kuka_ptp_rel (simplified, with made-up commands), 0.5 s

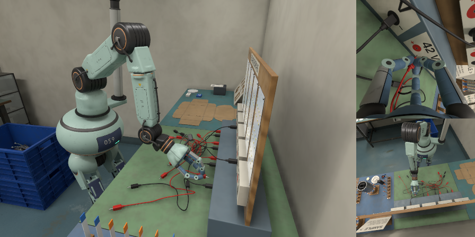R joints 4 48 120 -17 -55 63, 582 12 59, 84 17 -52, 42 -80 42, 2, tips 0 -12 146, 2 1 141, -12 7 146. Torso joints 283. Base. Camera 860 -543 556, -52 75 -40, 82 57 -1

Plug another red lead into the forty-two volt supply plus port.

PTP_REL {A1 2.96, A2 1.45, A3 -2.42, A4 -10.28, A5 -0.34, A6 1.49}
GRIP(8.8)
SET_thumb({thumb_x 1.0, thumb_y -5.8, thumb_z 5.8})
SET_index({index_x -4.5, index_y -1.0, index_z -3.5})
SET_middle({middle_x -3.4, middle_y 10.0, middle_z 9.0})
